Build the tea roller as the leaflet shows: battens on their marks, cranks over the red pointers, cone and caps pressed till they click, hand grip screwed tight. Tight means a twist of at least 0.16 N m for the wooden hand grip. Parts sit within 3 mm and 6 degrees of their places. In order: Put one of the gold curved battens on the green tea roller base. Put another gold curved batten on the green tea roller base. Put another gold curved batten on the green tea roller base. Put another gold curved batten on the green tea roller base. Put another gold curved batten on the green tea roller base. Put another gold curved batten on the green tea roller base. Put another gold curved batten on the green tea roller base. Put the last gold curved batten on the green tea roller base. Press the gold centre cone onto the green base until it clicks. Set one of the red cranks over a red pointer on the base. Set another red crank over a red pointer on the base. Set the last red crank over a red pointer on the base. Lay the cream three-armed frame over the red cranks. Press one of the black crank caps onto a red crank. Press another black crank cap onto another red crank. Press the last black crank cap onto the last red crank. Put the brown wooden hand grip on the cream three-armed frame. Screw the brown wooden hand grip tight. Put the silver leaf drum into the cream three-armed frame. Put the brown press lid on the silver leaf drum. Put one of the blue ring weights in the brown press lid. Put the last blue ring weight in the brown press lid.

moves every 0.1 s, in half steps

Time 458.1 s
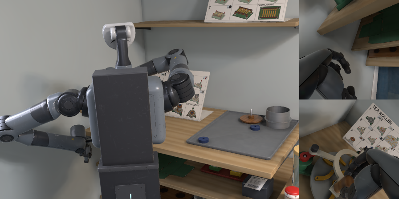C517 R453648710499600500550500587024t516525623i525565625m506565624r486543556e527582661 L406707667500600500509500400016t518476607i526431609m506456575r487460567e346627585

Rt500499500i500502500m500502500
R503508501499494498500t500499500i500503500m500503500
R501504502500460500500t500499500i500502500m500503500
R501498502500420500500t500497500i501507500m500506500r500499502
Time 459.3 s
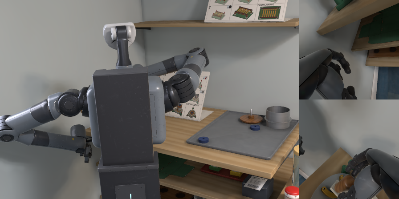C517 R452649709501600500409501542049t516513624i526579625m506579625r487540566e551581656 L406707667500600500509500400016t518476607i526431609m506456575r487460567e346627585

R498498501499424503500
R500500500499422503500
R500498500500412500500
R501498497502400499500
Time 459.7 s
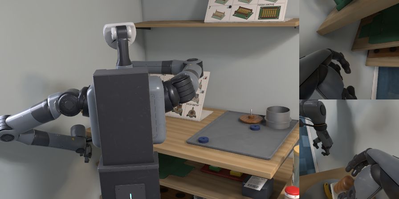C517 R452648709500600501402501480049t516513624i526579625m506579625r487540566e546594660 L406707667500600500509500400016t518476607i526431609m506456575r487460567e346627585

R499498498500390500500
R500500500500386500500e366516515
R502500499500392500500
R502498499501406497500
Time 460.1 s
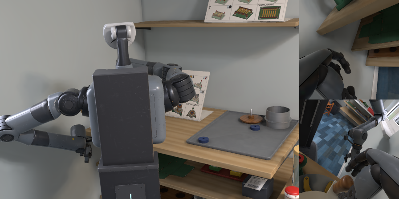C517 R453649708498600500448499415049t516513624i526579625m506579625r487540566e520599663 L406707667500600500509500400016t518476607i526431609m506456575r487460567e346627585

R502498499503424496500
R502498499500458496500
R504498498500486496500
R504500500
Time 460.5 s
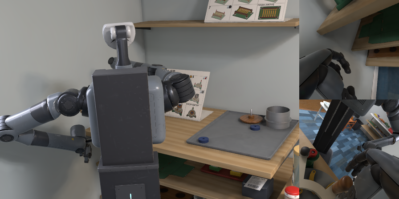C517 R453649708500600499472499404049t516513624i526579625m506579625r487540566e502597659 L406707667500600500509500400016t518476607i526431609m506456575r487460567e346627585

hold
hold
R498498501502500499500
R501498502t500503500i500497500m500497500
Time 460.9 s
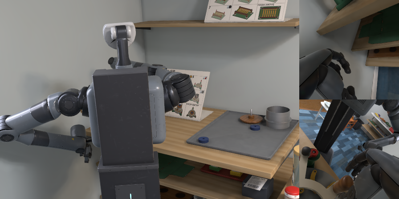C517 R453648708500600500472500404049t516513624i526579625m506579625r487540566e502597659 L406707667500600500509500400016t518476607i526431609m506456575r487460567e346627585

Rt500509500i499492500m500492500
Rt500512500i499488500m500488500
Rt500512500i499488500m500488500
Rt500511500i499487500m500488500
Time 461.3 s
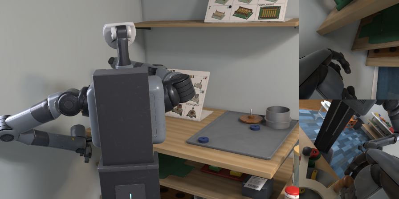C517 R453648708500600500472500404026t516524624i525567625m506567625r487540566e503597659 L406707667500600500509500400016t518476607i526431609m506456575r487460567e346627585

R500500500t500499500i500497500m500498500
Rt501509497i500497498m500498498r500501499
Rt502520493i499493496m500493495r500500497
Rt503527491i499489496m500490495
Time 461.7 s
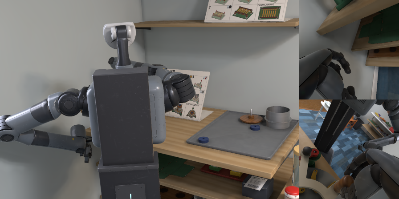C517 R453649708500600500472500404023t516526623i525566624m506566624r487540564e502597659 L406707667500600500509500400016t518476607i526431609m506456575r487460567e346627585

Rt503524492r500500497
R499500498t503525492i499486496m500487496r500500497
Rr500500497
R498500501500506500500r500500497
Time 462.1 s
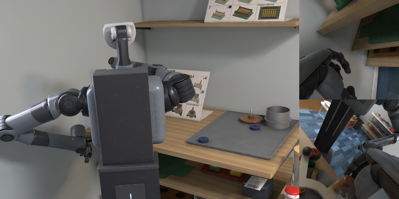C517 R453649708500600500472500404022t516527623i525565624m506565624r487540561e502597659 L406707667500600500509500400016t518476607i526431609m506456575r487460567e346627585

R498502501502536499500m500488495r500500497e563490517
R500504500500566500500
R504506498498590501500
R504506498500606500500r500501499e645494502
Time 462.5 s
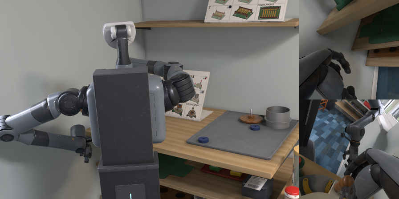C517 R452648709501600501427502432022t516527623i525565624m506565624r487540558e522596663 L406707667500600500509500400016t518476607i526431609m506456575r487460567e346626585

R502506499500614500500
R503506501498614501500e614464477
R503508501499602503500r500501499
R504508500499586503500e553440475
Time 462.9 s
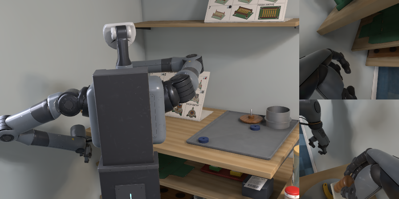C517 R452648709501600501400501505022t516527623i525565624m506565624r487542557e546589659 L406707667500600500509500400016t518476607i526431609m506456575r487460567e346627585

R505508502498578501500e526438480
R505508502500574500500e511438481
R505510502500570500500
R505510502499568498500e499480494
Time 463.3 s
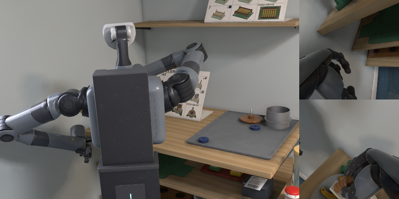C517 R452648709500600501417500555022t516527623i525565624m506565624r487542557e549575655 L406707667500600500509500400016t518476607i526431609m506456575r487460567e346627585

R505510502499570498500e512532505
R505510502499586498500e498546514
R508510503499602498500
R506512504501612497500
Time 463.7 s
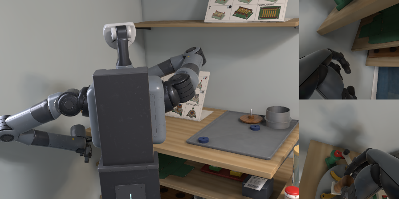C517 R452648710500600500470500595022t516527623i525565624m506565624r487542557e547580657 L406707667500600500509500400016t518476607i526431609m506456575r487460567e346627585

R506512504501616497500e423504521
R508510503501612497500e411504519
R509510504500602496500t503522493i499489497m500490496r500501499e411510514
R508510503500568496500t501509498i500495499m500496499r500501500e437510508
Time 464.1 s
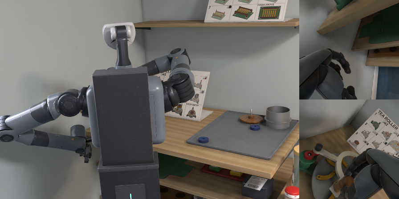C517 R452648710499600501545500589022t516526623i525565624m506565624r486542556e530581661 L406707667500600500509500400016t518476607i526431609m506456575r487460567e346627585

R507508501500528496500t499500500i500501500m500501500r500499500
Rt500499500i500501500m500502500r500499501
R507508501499498498500t500499500i500502500m500502500
R504504503500466500500t500500499i500502500m500503500
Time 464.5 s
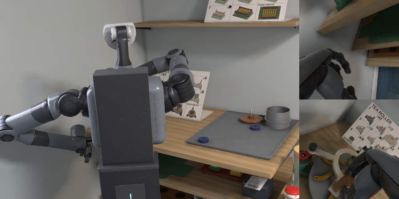C517 R453649710500600500547500588028t516522624i525567624m506567624r487542557e527582661 L406707667500600500509500400016t518476607i526431609m506456575r487460567e346627585

R501500502500426500500t500498499i500504500m500505500
R500498500500400500500t500492500i501510500m500510500r500499504e585492486
R502498499499388503500t500489500i501511500m500511500r500499505
R499498498499386503500t500493500r500498506e581502479
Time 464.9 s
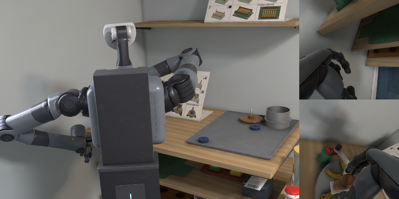C517 R453649710501600500474500597047t516514623i526577625m506577624r487541561e543581658 L406707667500600500509500400016t518476607i526431609m506456575r487460567e346627585

R496498497499388503500t500498500r500500505e557492480
R497498499501400502500r500500504e530482484
R498496501502416504500
R500496500500424504500
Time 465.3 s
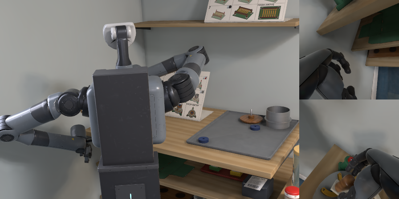C517 R453649709501600501417501556049t516514623i527579624m506579624r487540566e551579655 L406707667500600500509500400016t518476607i526431609m506456575r487460567e346627585

R501498502499428503500r500500501e496518506
R499498503501428502500
R498498501500428500500
R499498498500422500500
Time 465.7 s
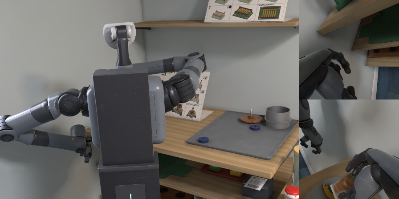C517 R453649709501600501400501504049t516514623i527579624m506579624r487540567e549587658 L406707667500600500509500400016t518476607i526431609m506456575r487460567e346627585

R499498498500406500500e437552526
R502500499500394500500
R500500500500386500500
R500500500499388498500e357514506
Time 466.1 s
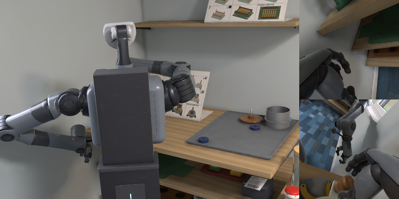C517 R453649709499600501428500431049t516514623i527579624m506579624r487540567e531597662 L406707667500600500509500400016t518476607i526431609m506456575r487460567e346627585

R502498499501400497500
R502498499503414496500
R504500498500444496500
R504500498500478496500
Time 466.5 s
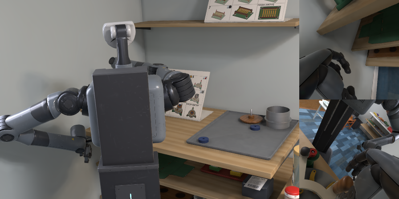C517 R453649708499600500472500404049t516514623i527579624m506579624r487540567e504597660 L406707667500600500509500400016t518476607i526431609m506456575r487460567e346626585

hold
hold
hold
hold
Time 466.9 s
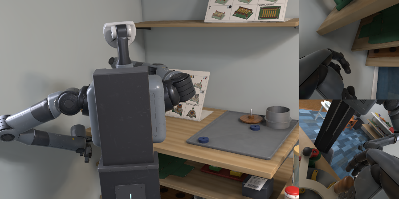C517 R453649708500600500472500404049t516514623i527579624m506579624r487540567e503597659 L406707667500600500509500400016t518476607i526431609m506456575r487460567e346626585

R496498502500498500500
Rt500503500i500497500m500498500
R498500501t500509500i499492500m500493500
Rt500512500i499488500m500489500
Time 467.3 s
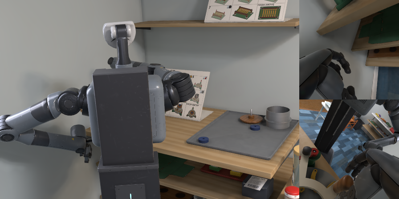C517 R453649709500600500473500404040t516519623i526574625m506575624r487540567e500596658 L406707667500600500509500400016t518476607i526431609m506456575r487460567e346626585

R500500500t500511500i499489500m500489500
Rt500510500i499488500m500489500
Rt500497500i499490500m500489500
Rt501503499i500499499m500501500
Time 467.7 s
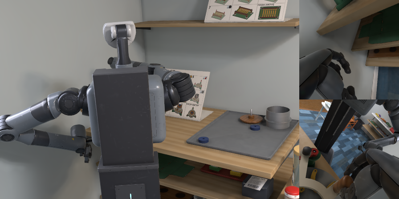C517 R453648708500600500473500404025t516523624i525564626m506563625r487540567e500596658 L406707667500600500509500400016t518476607i526431609m506456575r487460567e346626585

Rt502515496i500495497m500499498r500500497
Rt503527492i499492496m500496496
Rt503526492i499489497m500491496r500500497
Rt503525492i499486496m500489496r500500497
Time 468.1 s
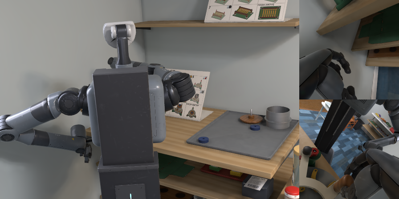C517 R453649709500600500473500404022t516527623i525566624m506565623r487540563e500596658 L406707667500600500509500400016t518476607i526431609m506456575r487460567e346626585

Ri499485496m500488496r500500497
Rt503522493i499487496m500490496r500500497
Rt502517495i499490497m500493497r500500497
R500502500500504500500t502518495
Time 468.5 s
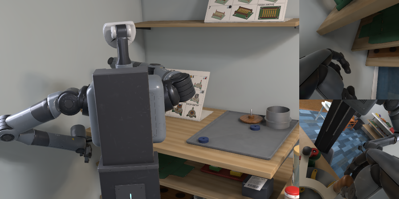C517 R453649709500600500473500404022t516526623i525565624m506564624r487540560e500596658 L406707667500600500509500400016t518476607i526431609m506456575r487460567e346626585

R498502501500528500500r500501497e559494519 Le499500498
R499504498500556500500t503519494
R504506498500574500500t503523493i499487497m500491497
R502506499498592501500t504526491i499486496m500490496r500501499
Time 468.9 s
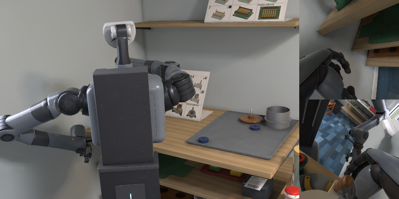C517 R452648709501600501434502425022t515526623i525565625m506565623r487541557e518596662 L406707667500600500509500400016t518476607i526431609m506456575r487460567e346626584

R500506500498604501500e634490494
R500506500500610500500r500501499
R502506499500606500500e602454475
R503508501499594503500
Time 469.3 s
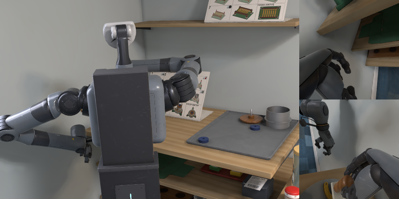C517 R452648709501600501400501494022t515527623i525565625m506565624r486542556e543590660 L406707667500600500509500400016t518476607i526431609m506456575r487460567e346626584

R503508501498586501500
R503508501500578500500
R503510501500572500500e500430482
R504510500499568498500e493444486
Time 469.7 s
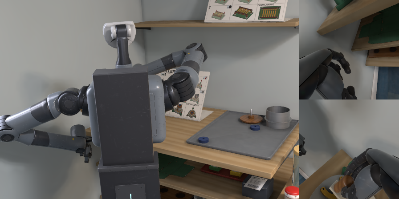C517 R452648709500600501413500549022t515527623i525565625m506565624r486542556e548576655 L406707667500600500509500400016t518476607i526431609m506456575r487460567e346626584

R504510500499568498500e501492497
R504510500499578498500e504526507
R505510502500576500500t506525492m500489496e489520510
R504510503500544500500e488508506
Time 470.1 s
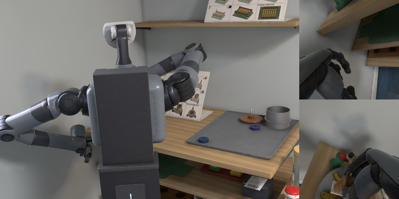C517 R452648709500600501448499586022t514527623i525565625m506565624r486542556e548576656 L406707667500600500509500400016t518476607i526431609m506456575r487460567e346626584

R504510503501514497500
R504510503499504498500
hold
R505510502499508498500
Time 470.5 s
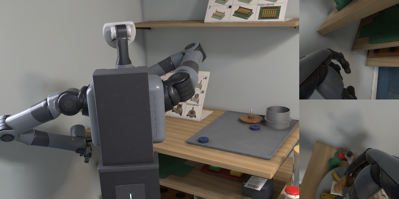C517 R452648709500600501451499587022t514527623i525565625m506565624r486542556e547576656 L406707667500600500509500400016t518476607i526431609m506456575r487460567e346626584

R506510504499524498500t509525492m500488496
R506510504499536498500
R506510504499542498500
R506510504499544498500
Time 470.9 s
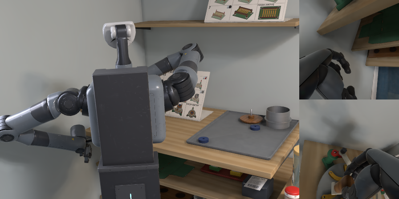C517 R452648709499600501474499597022t514527623i525565625m506565624r486542556e544576657 L406707667500600500509500400016t518476607i526431609m506456575r487460567e346626584

R506510504499542498500
R508510503501536497500e471496506
R508510503501522497500
hold
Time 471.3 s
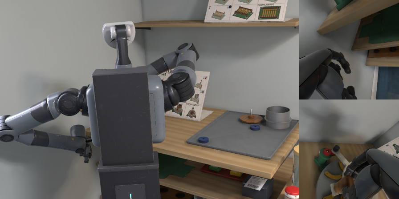C517 R452648710500600502493498600021t514527623i525564624m506565624r486542556e540575658 L406707667500600500509500400016t518476607i526431609m506456575r487460567e346627584

Rt510526491
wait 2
R501510506
R499510507
R499510507497502499500
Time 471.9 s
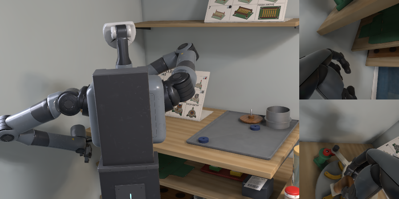C517 R452648710500600501493499600022t515527623i525564624m506564624r486542556e539575658 L406706667500600500509500400016t518476607i526431609m506456575r487460567e346626585

hold
hold
R499510507
hold
R497510508t510527491m500490496
